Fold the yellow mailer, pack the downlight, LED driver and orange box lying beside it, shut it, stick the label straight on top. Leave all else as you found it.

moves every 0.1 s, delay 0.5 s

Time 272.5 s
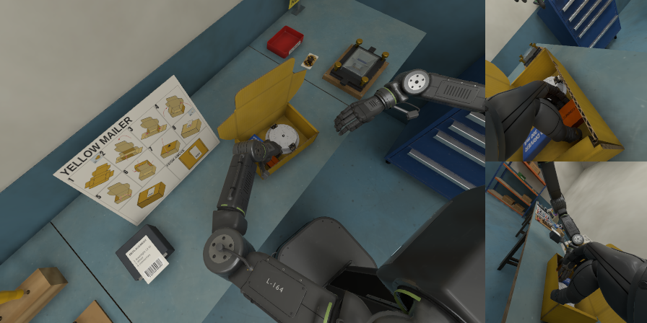C568 R580660339460590481419456462049t512508604i518570605m503571605r490570603l477573592e683630330 L523698330500600500421500439050t513493605i518430605m503430605r490430603l477429592e492634247

L500463499
L500456499
L500455498e489478499
L500454498e490477500
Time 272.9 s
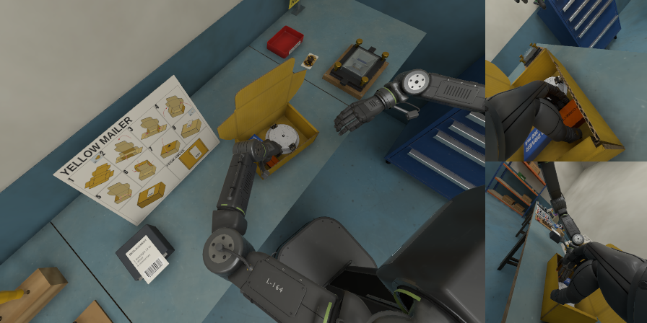C568 R580660339460590481419456462049t512508604i518570605m503571605r490570603l477573592e683630330 L523697330500600500421500439050t513492605i518429605m503430605r490429603l477426592e492634247

L500463498e492480501
L500477499e496489501
L500490499
hold
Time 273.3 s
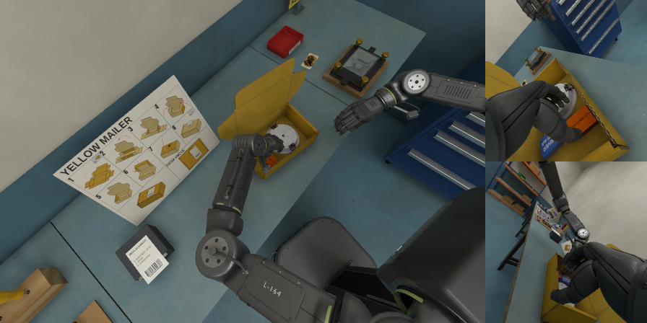C568 R580660339460590481419456462049t512508604i518570605m503571605r490570603l477573592e683630330 L523685330500600500421500439050t513492605i518429605m503430605r490429603l477427592e489630246

hold
hold
R495488506498507500500t500503500i500499500r500498500l500497500 L486499491503498497500t500495500i500505500m500505500r500505500l500505500
R490478513496515500500t501510500i500496500m500498500 L472499483505496494500t500490500l500510500
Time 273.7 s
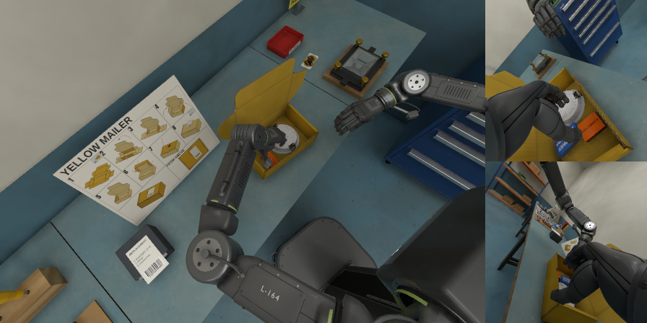C568 R580660339460590481419456462049t512508604i518570605m503571605r490570603l477573592e683630330 L523674330500600500421500439050t513492605i518429605m503430605r490429603l477427592e486623246

R486469519495521500500t500502500i500498500l499499500 L462502477506494493500i500505500m500505500
R485466519494523501500t500507500i500496500m500498500l499499500 L462507477506494492500t500496500i500505500m500505500r500505499l499504500
R485466521494523501500t500497500i499500500m500498500 L471517482505496494500t500497500i500505500m500505500r500505500l500502500
R485466521494523501500 L482527489503497496500i500502500m500501500r500504500l500501500
R485466522494523501500i500501500 L492535495t500492498i500503499m500501499
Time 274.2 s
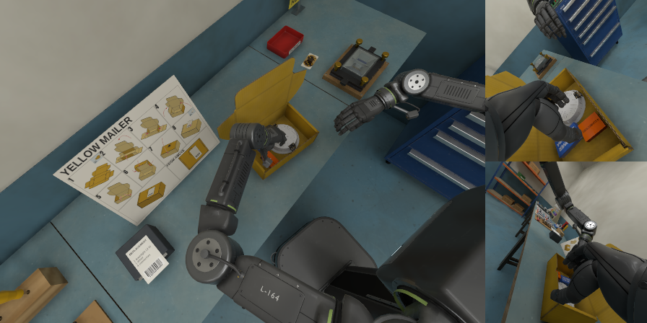C568 R580660339460590481418456464049t512509604i518570605m503571605r490570603l477572592e683630330 L522673330501600501421501439049t513492605i518430605m503430605r490430603l477428592e486623245

R485466521494523501500 L497535498t500498500i500502500m500501500
R485466520494523501500 L500526498t500501500i500501500
R485466520494524501500
R484466520494524501500
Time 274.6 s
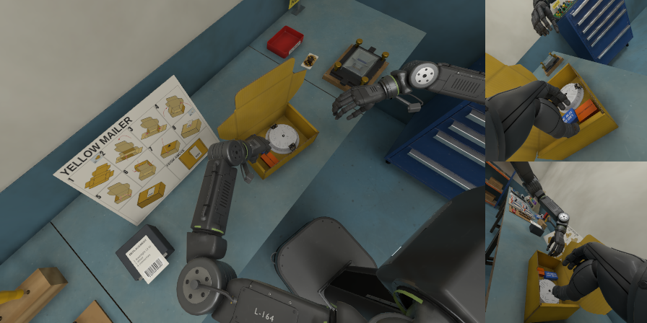C568 R575649346456589486412454488040t513515604i518567605m503569605r490569603l477570592e684625333 L510675323509599508426512434034t513484605i518437605m503437605r490437602l477436592e483626233

R483466520494524501500
R478466520494524502500
R473466520493524502500
R463468518493523502500
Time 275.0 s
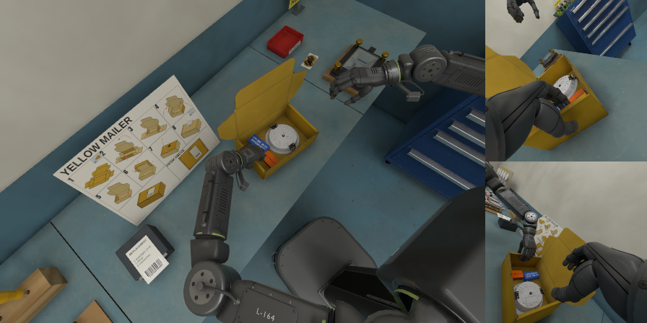C568 R569638354453588492412454515043t513512604i518568605m503568605r490569603l477569592e681622336 L508687322511599509427514433028t513480604i518439605m503439605r490438602l477437592e485632232

R453471515494521502500
R444477510495518502500
R438483506496515502500
R437490502496512502500
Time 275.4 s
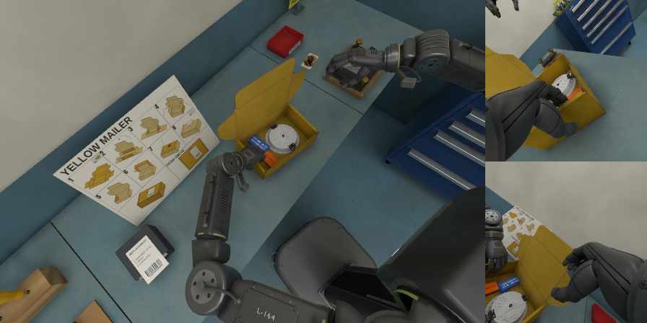C568 R563627361451587498420456541043t513511604i518568605m503568605r490569603l477569592e673624341 L508688322510599509427514433030t513482604i518439605m503439605r490438602l477437592e485632232

R440498501497509502500
R455512502498506502500
R471526503
R485536504
